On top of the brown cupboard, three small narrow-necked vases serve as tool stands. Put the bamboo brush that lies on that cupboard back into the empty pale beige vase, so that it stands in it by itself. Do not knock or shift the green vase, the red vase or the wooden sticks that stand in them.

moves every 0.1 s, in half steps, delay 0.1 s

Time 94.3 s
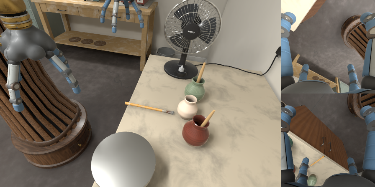C542 R421583352500600500525500597195t500390679i609500679m500609679r391500679e317519337 L474569468500600500475500403196t500610679i610500679m500390679r390500679e420504557

R499498501 L499498501
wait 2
Re506508497 Le504506499
hold
Re507514496 Le507512499
R497496503e509518495 L497496503e510514499
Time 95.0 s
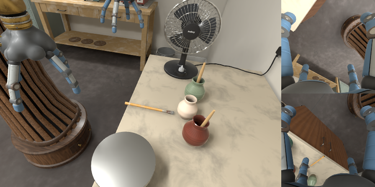C542 R421583352500600500525500597195t500390679i609500679m500609679r391500679e317520337 L474569468500600500475500403196t500610679i610500679m500390679r390500679e420505557

Re509522495 Le510518499
R499496501e510522493 Le511516500
Re512524492 Le513518499
Re512528492 Le514522498
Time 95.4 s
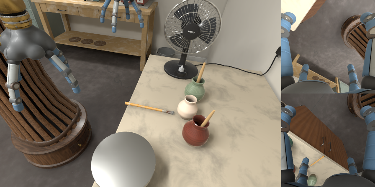C542 R421583352500600500525500597195t500390679i609500679m500609679r391500679e318524336 L474569468500600500475500403196t500610679i610500679m500390679r390500679e421509558

Re513530490 L499498501e514524498
Re513530490 Le514524498
Re513530490 Le514524498
Re516532491 Le514524498
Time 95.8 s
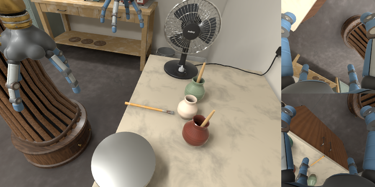C542 R421583352500600500525500597195t500390679i609500679m500609679r391500679e319531334 L474569468500600500475500403196t500610679i610500679m500390679r390500679e423514558

Re516532491 Le516524496
Re516530491 Le516524496
Re517530489 Le516524496
Re517530489 Le516524496
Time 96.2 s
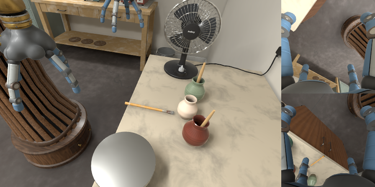C542 R421583352500600500525500597195t500390679i609500679m500609679r391500679e321538332 L474569468500600500475500403196t500610679i610500679m500390679r390500679e426520558

Re517530489 Le516524496
Re517530489 Le516524496
Re520530489 Le517524495
Re519524482 Le517524495
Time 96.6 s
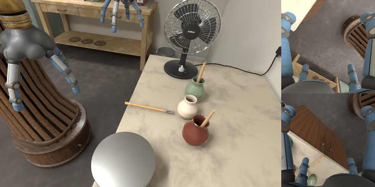C542 R421583352500600500525500597195t500390679i609500679m500609679r391500679e324545330 L474569468500600500475500403196t500610679i610500679m500390679r390500679e429526558

Re519514471 Le517522495
Re518506464 Le517522495
Re518506467 Le516524493
Re518508469 Le516522493
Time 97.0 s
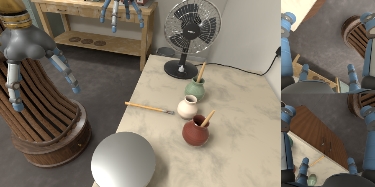C542 R421583352500600500525500597195t500390679i609500679m500609679r391500679e327549324 L474569468500600500475500403196t500610679i610500679m500390679r390500679e432531558

Re518508472 Le517520495
Re516506476 L499500501e514516495
R499500501e513502482 Le511514495
Re510500485 Le510510496
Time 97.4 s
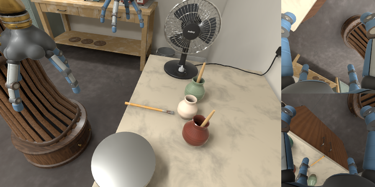C542 R421583352500600500525500597195t500390679i609500679m500609679r391500679e330551318 L474569468500600500475500403196t500610679i610500679m500390679r390500679e435536557

Re510502488 Le507508496
hold
Re507500493 Le504504496
hold
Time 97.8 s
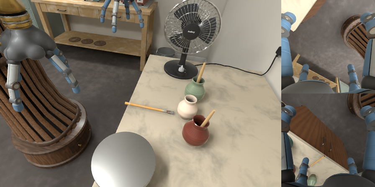C542 R421583352500600500525500597195t500390679i609500679m500609679r391500679e331551316 L474569468500600500475500403196t500610679i610500679m500390679r390500679e436538557

hold
hold
hold
R513502505500502500500t500504500i496500500m500496500r504500500e516482488
